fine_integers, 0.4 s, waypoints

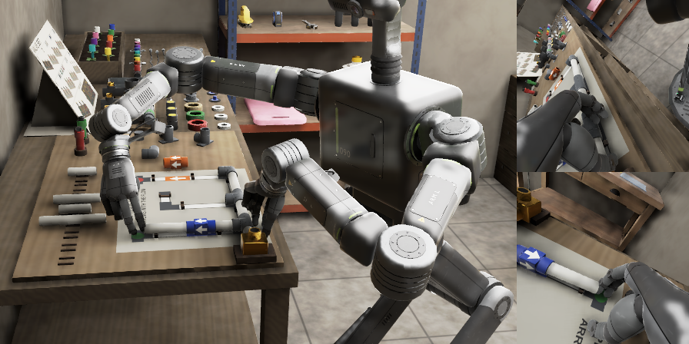R 531 -198 892, -18 11 -98, 47 88 1, 41, tips 15 18 125, 26 71 125, 7 76 125, -10 40 66, -21 39 59. L 321 -30 894, 18 -9 -98, 46 89 0, 54, tips 12 -12 124, 24 -80 126, 3 -82 126, -10 -40 66, -22 -39 59. Base. Camera 1094 1047 1571, -53 -76 -38, -82 57 2
53059,-19801,89206,-7125,-28460,-861,4078,1499,1778,12460,2614,7133,12521,675,7578,12543,-976,4034,6576,-2144,3891,5930,32057,-3041,89380,6999,28625,-680,5392,1172,-1212,12384,2374,-8040,12551,339,-8169,12574,-966,-3999,6613,-2172,-3900,5942,0,0,0

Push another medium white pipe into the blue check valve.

54063,-20046,89165,-6594,-28551,-697,4069,1512,1742,12458,3013,7288,12522,677,7559,12538,-982,4004,6541,-2125,3887,5939,31153,-2378,89457,6501,28609,-590,5008,1455,-1299,12483,2370,-8052,12552,137,-7637,12508,-971,-4067,6528,-2157,-3896,5939,2,5,0
